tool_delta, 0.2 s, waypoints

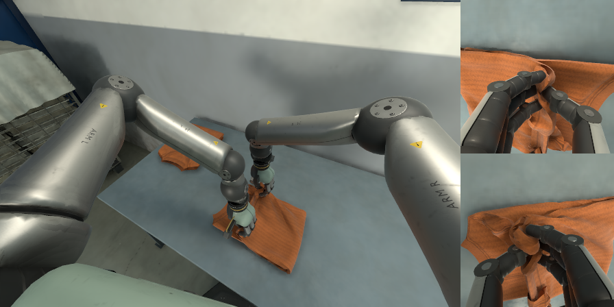R 141 604 381, 16 98 -10, 83 -18 -52, 3, tips 0 -14 144, 23 -5 143, 0 7 148, -23 1 145. L 49 607 225, 16 98 -10, -84 19 51, 4, tips 0 15 144, 23 2 144, 0 -6 148, -23 3 144. Base. Head 12 45. Camera 692, 0 71 71, 100 0 0

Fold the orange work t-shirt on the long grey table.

R499481510499500500497t500526485i500492496m500481491r500488494 L500519509502500499496t500474485i500508496m500519491r500511494 B500500500
